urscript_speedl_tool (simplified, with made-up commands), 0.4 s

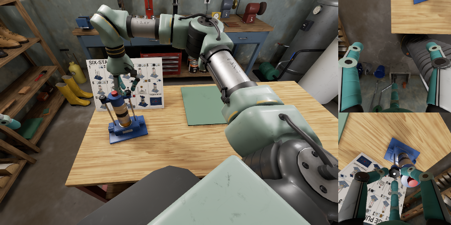R -179 366 462, 0 100 0, -97 0 -25, 32, tips 0 -24 147, 21 12 147, -21 12 147. L -411 243 136, 0 100 0, 82 0 57, 142, tips 0 82 147, 71 -41 147, -71 -41 147. Base. Head -35 48. Camera 639, 0 74 67, 100 0 0

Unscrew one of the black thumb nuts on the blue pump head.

right: speedl(in_tool([0.000, 0.002, 0.004, 0.00, 0.00, 0.57]), a=5)
right: rq_move(198)
right: set_thumb([0.000, 0.000, 0.000])
right: set_index([0.000, 0.000, 0.000])
right: set_middle([0.000, 0.000, 0.000])
left: speedl(in_tool([0.000, 0.000, 0.000, 0.00, 0.00, 0.00]), a=5)
left: rq_move(0)
left: set_thumb([0.000, 0.000, 0.000])
left: set_index([0.000, 0.000, 0.000])
left: set_middle([0.000, 0.000, 0.000])
set_base([0.000, 0.000, 0.000])
set_head([0.00, 0.00])
